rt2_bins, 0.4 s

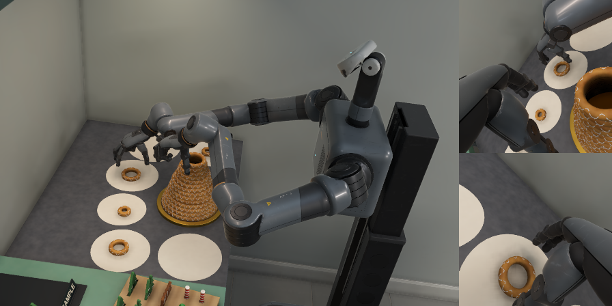R 755 -230 68, -1 0 -100, 98 18 -1, 87, tips 17 -5 123, 28 98 125, 6 99 124, -13 40 67. L 575 -33 231, 0 0 -100, -87 50 0, 93, tips 17 8 123, 29 -101 125, 6 -102 124, -13 -40 66. Base. Camera 385 1317 1233, 1 -82 -57, -99 -9 11

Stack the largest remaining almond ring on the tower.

0 130 128 113 128 128 128 26 128 128 128 128 128 128 128 128 128 128 128 128 164 178 88 128 128 128 9 128 128 128 128 128 128 128 128 128 128 128 128 128 128 128
